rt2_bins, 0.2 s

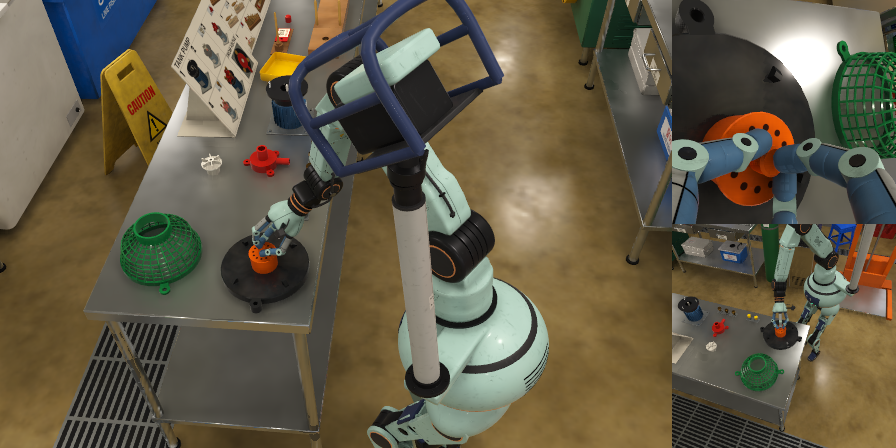R 462 105 912, 44 55 -71, 90 -25 36, 9, tips 0 -18 146, 0 1 138, -16 10 146. Base. Camera -429 855 2169, 45 -53 -72, -80 -60 -5

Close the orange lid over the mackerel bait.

0 128 128 128 128 128 128 227 128 123 128 131 129 129 124 130 128 128 128 128
